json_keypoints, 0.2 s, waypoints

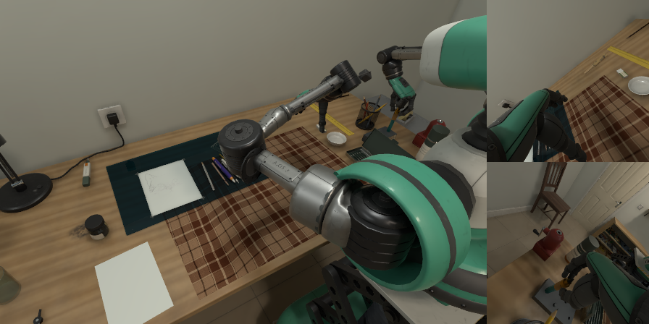R 483 -496 136, -2 0 -100, -98 -18 2, 19, tips 14 30 124, 23 63 125, 6 65 125, -10 42 56, -22 42 51. L 495 -43 227, 0 0 -100, -100 0 0, 96, tips 15 12 123, 21 -106 124, 4 -106 125, -13 -107 122, -28 -104 102. Base. Camera -58 508 738, 64 -35 -68, -47 -88 1
{"right": {"points": [485.9, -495.9, 255.6, 502.5, -492.5, 135.2, 464.0, -499.5, 136.1], "thumb": [14.2, 29.9, 124.0], "index": [23.3, 63.2, 125.1], "middle": [6.1, 64.9, 125.4], "ring": [-10.4, 42.2, 56.2], "little": [-22.1, 41.9, 51.3]}, "left": {"points": [495.3, -43.2, 347.1, 437.1, -43.2, 227.2, 553.1, -43.1, 227.0], "thumb": [15.1, 12.0, 123.1], "index": [21.1, -105.7, 124.2], "middle": [4.0, -106.2, 125.3], "ring": [-12.5, -106.9, 121.6], "little": [-28.1, -104.4, 102.2]}, "base": [0.0, 0.0, 0.000]}

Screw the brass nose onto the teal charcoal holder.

{"right": {"points": [484.4, -497.0, 256.2, 505.2, -490.7, 136.0, 461.2, -503.2, 136.4], "thumb": [15.2, 24.9, 124.0], "index": [23.3, 68.3, 125.1], "middle": [6.1, 68.9, 125.4], "ring": [-10.4, 40.6, 61.8], "little": [-22.1, 40.9, 54.3]}, "base": [0.0, -0.1, 0.000]}
